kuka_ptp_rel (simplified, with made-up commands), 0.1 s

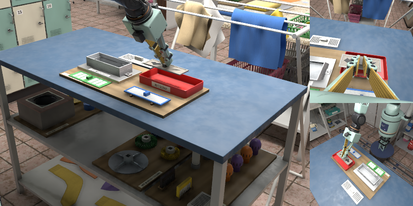R joints -8 42 113 20 -12 -13, 925 99 120, 58 1 -81, 1 -100 -1, 13. Torso joints 164. Camera -170 -772 645, 68 57 -45, 65 -76 0

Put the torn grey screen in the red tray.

PTP_REL {A1 0.58, A2 1.19, A3 0.12, A4 -2.67, A5 -1.26, A6 2.20}
GRIP(0.0)
